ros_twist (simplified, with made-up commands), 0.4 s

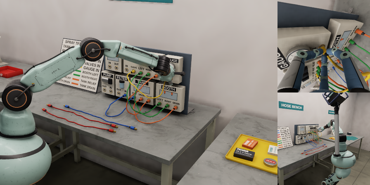R 677 -374 236, 82 23 -53, -58 34 -74, 11, tips 0 -10 144, 11 11 146, -11 9 146. Base. Camera -786 -1092 748, 79 50 -35, 53 -84 1

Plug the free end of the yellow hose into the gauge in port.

twist: {linear: {x: 0.001, y: -0.001, z: -0.003}, angular: {x: 0.00, y: 0.00, z: 0.00}}
gripper: {position: 0.000}
thumb: {thumb_x: 0.000, thumb_y: 0.000, thumb_z: 0.000}
index: {index_x: 0.000, index_y: 0.000, index_z: 0.000}
middle: {middle_x: 0.000, middle_y: 0.000, middle_z: 0.000}
cmd_vel: {linear: {x: 0.000, y: 0.000}, angular: {z: 0.000}}
